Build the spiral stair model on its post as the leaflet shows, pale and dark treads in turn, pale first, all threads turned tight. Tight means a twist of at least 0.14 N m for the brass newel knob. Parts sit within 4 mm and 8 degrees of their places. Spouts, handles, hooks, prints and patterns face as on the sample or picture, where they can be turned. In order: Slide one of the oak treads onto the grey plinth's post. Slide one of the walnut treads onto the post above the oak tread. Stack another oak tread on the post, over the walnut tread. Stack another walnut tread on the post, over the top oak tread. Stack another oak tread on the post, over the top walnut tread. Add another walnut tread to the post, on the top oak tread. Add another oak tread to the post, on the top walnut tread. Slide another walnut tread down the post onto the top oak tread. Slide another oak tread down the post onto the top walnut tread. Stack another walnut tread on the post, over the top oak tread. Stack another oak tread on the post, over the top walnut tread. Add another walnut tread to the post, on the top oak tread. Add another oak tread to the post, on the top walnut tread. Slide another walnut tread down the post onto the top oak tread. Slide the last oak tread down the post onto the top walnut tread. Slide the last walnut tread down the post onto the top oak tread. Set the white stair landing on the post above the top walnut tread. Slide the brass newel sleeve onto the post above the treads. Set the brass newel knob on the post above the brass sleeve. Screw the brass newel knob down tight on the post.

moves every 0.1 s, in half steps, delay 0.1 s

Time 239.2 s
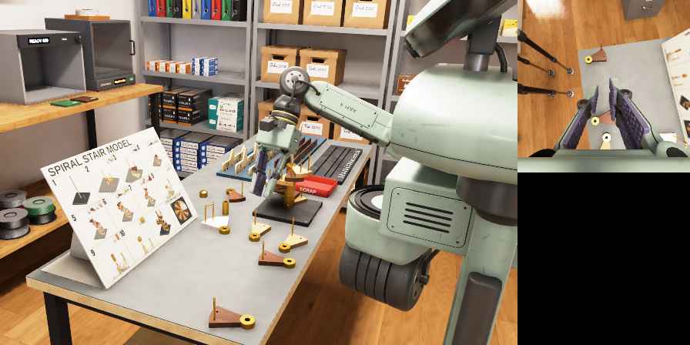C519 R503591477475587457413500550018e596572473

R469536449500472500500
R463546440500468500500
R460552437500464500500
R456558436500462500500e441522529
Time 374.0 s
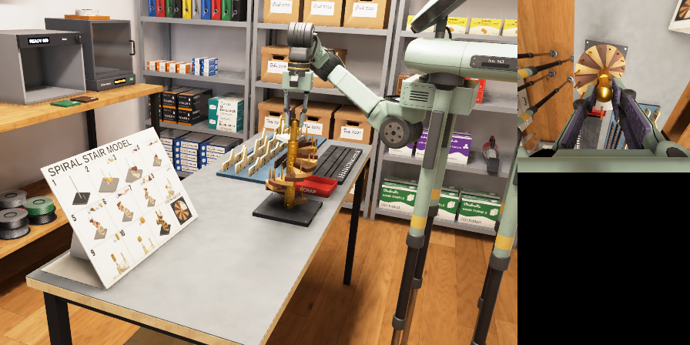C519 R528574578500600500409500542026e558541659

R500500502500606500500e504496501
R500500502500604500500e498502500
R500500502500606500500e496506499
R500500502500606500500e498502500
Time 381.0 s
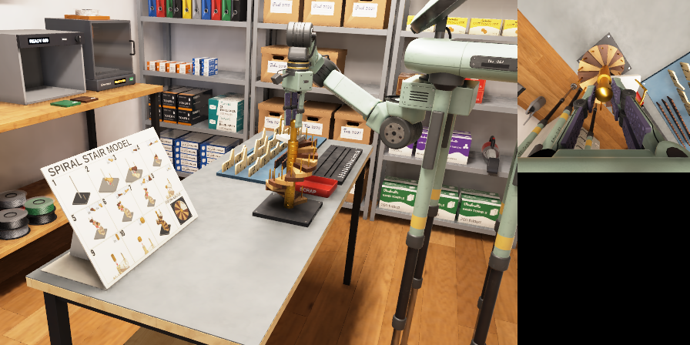C519 R528574578501600499449501586026e555546658

R502500500502508500500
R502500500502512500500
R502500500502514500500
R502500500500514500500
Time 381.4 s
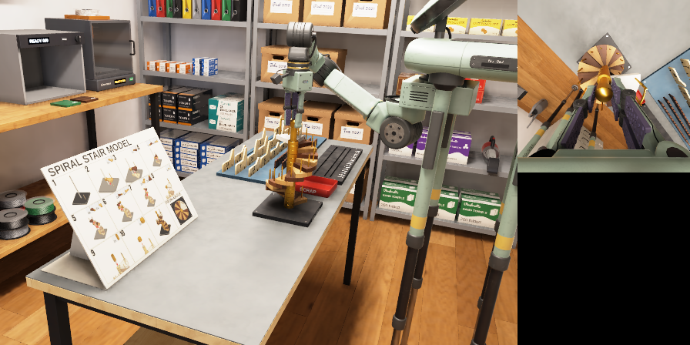C519 R528574578501600499455501589026e556545658

R502500502500510500500
hold
hold
R500500500500500500500
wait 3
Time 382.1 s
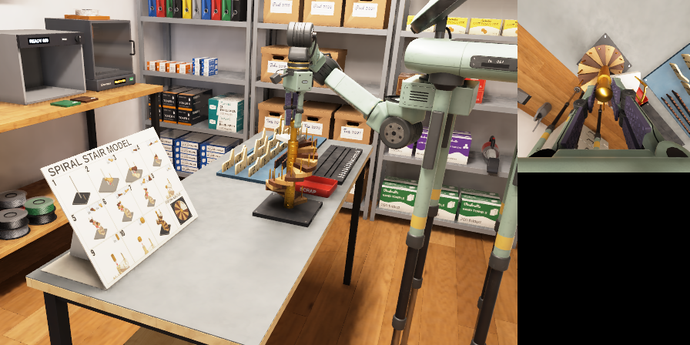C519 R528574578500600499458501591026e556545658

R500500500500500500518
hold
hold
hold
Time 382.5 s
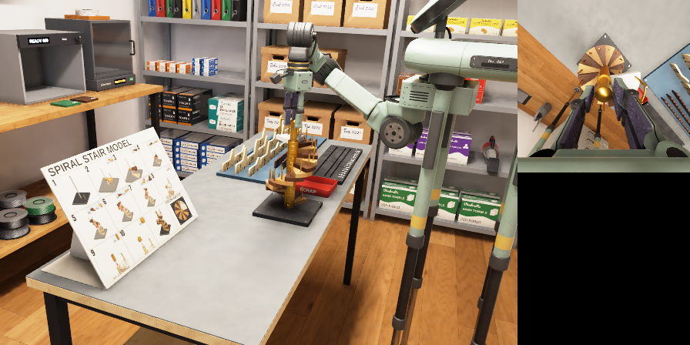C519 R528574578500600499458501591036e556545658

hold
hold
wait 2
R502488500
R504474501500502498500
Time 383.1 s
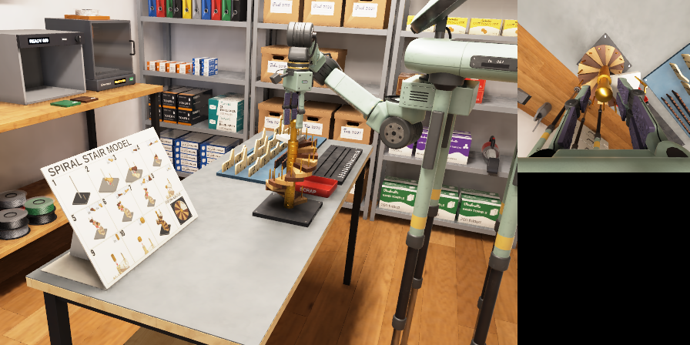C519 R528573578500600499458501591044e556544658

R511462496
R522460492
R546470485
R566482476
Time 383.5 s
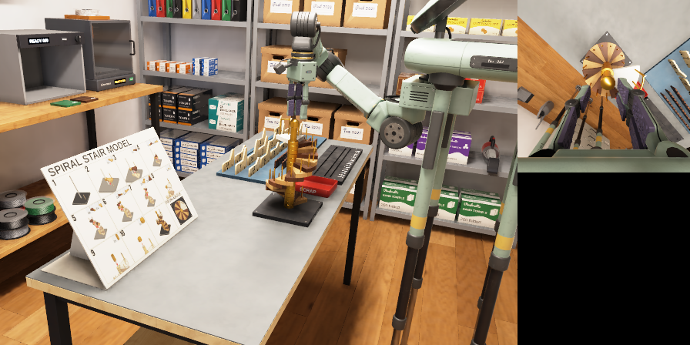C519 R534566576501600499459501591044e558539656

R577492473
R579496471e506484491
R575496474e487502483
R561496480e481508482
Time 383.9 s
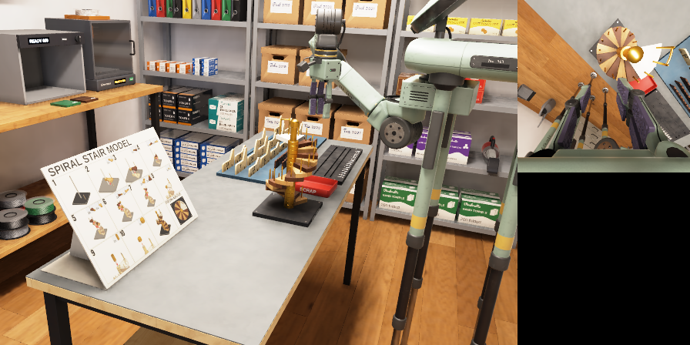C519 R550564570501600499459501591044e559536654

R542498486e490502488
R526498491
R513500496
hold
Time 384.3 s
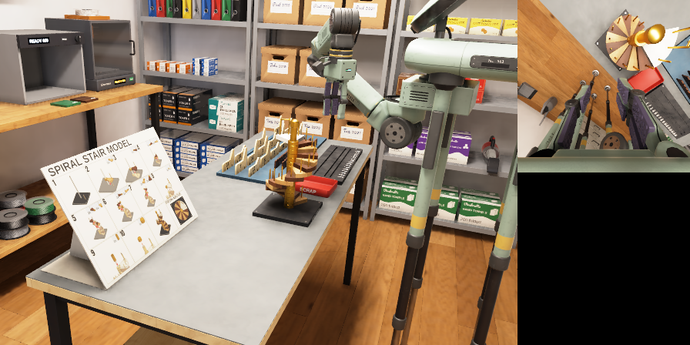C519 R557564568501600499459501591044e558536652

hold
hold
hold
hold
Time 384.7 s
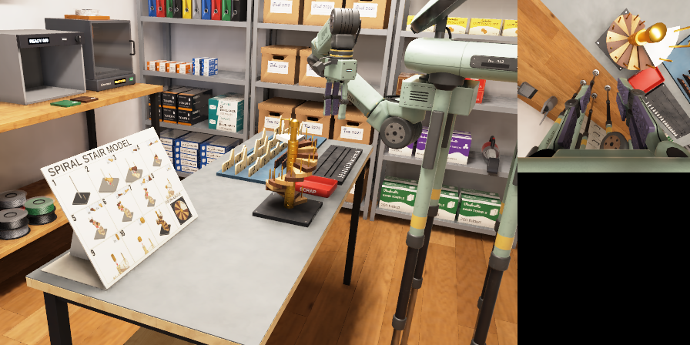C519 R557564568501600499459501591044e558536652

hold
hold
hold
hold
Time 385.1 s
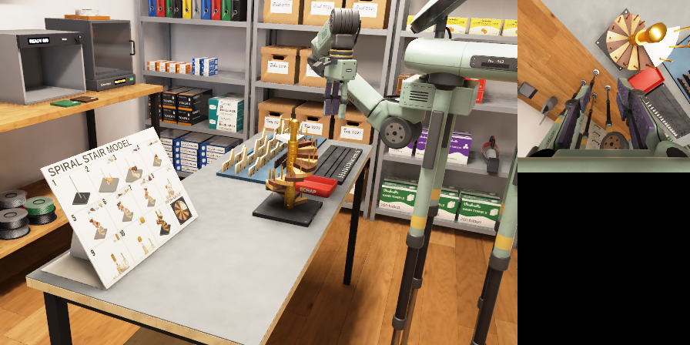C519 R557564568501600499459501591044e558536652

hold
hold
hold
hold
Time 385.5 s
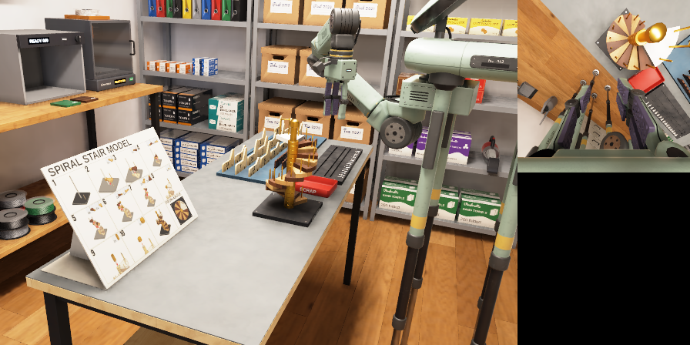C519 R557564568501600499459501591044e558536652

done
